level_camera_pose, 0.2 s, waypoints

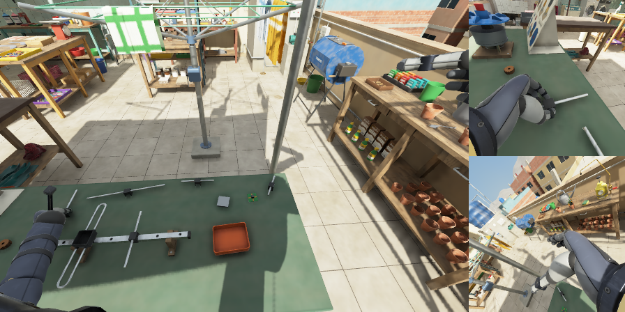R 286 87 278, -32 33 89, 95 11 30, 96, tips 15 -12 123, 21 106 124, 4 106 125, -13 107 122, -28 104 102. L -704 691 394, -11 77 63, 98 0 17, 12, tips 15 -27 125, 15 -64 125, 6 -43 74, -10 -40 66, -21 -39 59. Base. Camera 721, 0 69 73, 100 0 0
R572522319468533589595511530096t500500500i500500500m500500500r500500500l500500500 L324673348489577563598500517012t500500500i500500500m500500500r500500500l500500500 B500500500

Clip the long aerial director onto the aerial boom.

L324673348489577563598500517000t501485496i502513496m500500498r500500498l500500498
